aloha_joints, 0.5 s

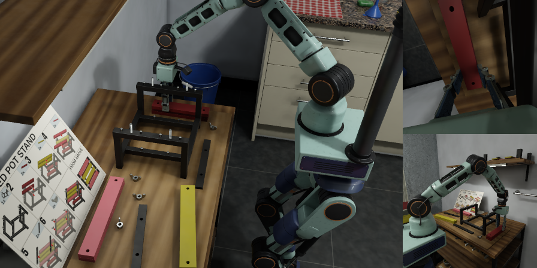R joints 33 51 24 84 -24 51 0, 577 -173 56, 0 0 -100, 2 100 0, 44. Torso joints 377. Base. Camera 279 1202 1064, 9 -77 -64, -99 -16 5
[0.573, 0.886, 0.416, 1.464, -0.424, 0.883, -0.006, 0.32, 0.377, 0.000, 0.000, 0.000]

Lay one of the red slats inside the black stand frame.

[0.625, 0.739, 0.511, 1.409, -0.390, 1.096, -0.261, 0.24, 0.377, 0.000, 0.000, 0.000]
